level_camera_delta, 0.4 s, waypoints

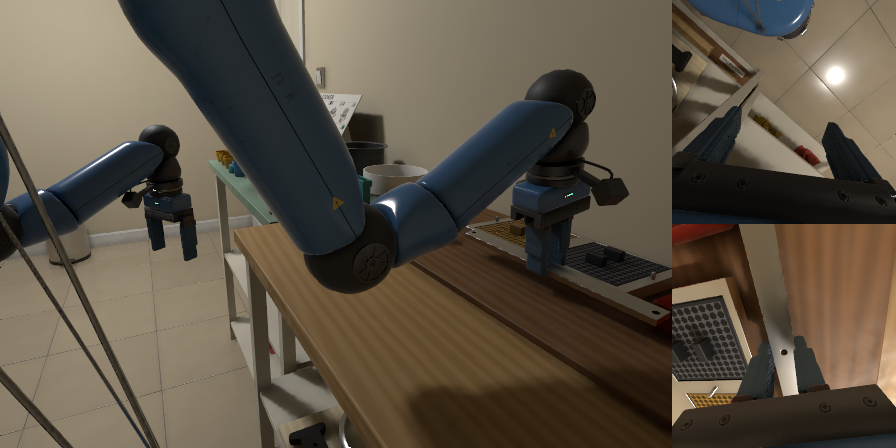R 305 235 531, 15 99 8, -89 16 -42, 26. L -347 331 799, 0 100 0, -85 0 52, 94. Base. Camera 1150, 0 32 95, 100 -1 0

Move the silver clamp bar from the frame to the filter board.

R498529499494500511516 L500500500 B500500500
